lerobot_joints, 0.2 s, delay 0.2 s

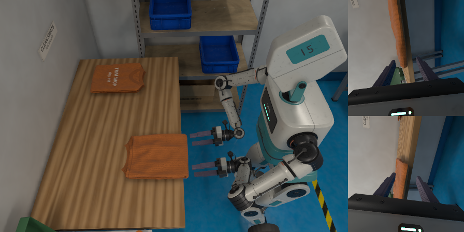R joints 54 27 -124 110 -36 -100 31, 458 -115 773, 98 0 -19, -19 0 -98, 69. L joints 57 19 -128 107 -29 -105 33, 458 85 773, 98 0 -19, -19 0 -98, 69. Torso joints 326. Base. Camera 554 798 2071, 1 -64 -76, -100 1 -2
{"right_j1.pos": 54.3, "right_j2.pos": 26.8, "right_j3.pos": -124.3, "right_j4.pos": 110.0, "right_j5.pos": -35.8, "right_j6.pos": -100.3, "right_j7.pos": 30.6, "right_grip.pos": 54, "left_j1.pos": 57.4, "left_j2.pos": 18.7, "left_j3.pos": -127.8, "left_j4.pos": 107.3, "left_j5.pos": -29.2, "left_j6.pos": -104.6, "left_j7.pos": 33.2, "left_grip.pos": 54, "t1.pos": 325.7, "forward.pos": 0.0, "left.pos": 0.0, "turn_left.pos": 0.0}

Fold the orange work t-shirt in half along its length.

{"right_j1.pos": 50.7, "right_j2.pos": 27.6, "right_j3.pos": -118.3, "right_j4.pos": 103.0, "right_j5.pos": -40.3, "right_j6.pos": -94.2, "right_j7.pos": 29.8, "right_grip.pos": 51, "left_j1.pos": 52.9, "left_j2.pos": 21.0, "left_j3.pos": -121.1, "left_j4.pos": 100.4, "left_j5.pos": -35.7, "left_j6.pos": -97.6, "left_j7.pos": 31.1, "left_grip.pos": 51, "t1.pos": 325.4, "forward.pos": 0.2, "left.pos": 0.0, "turn_left.pos": 0.0}
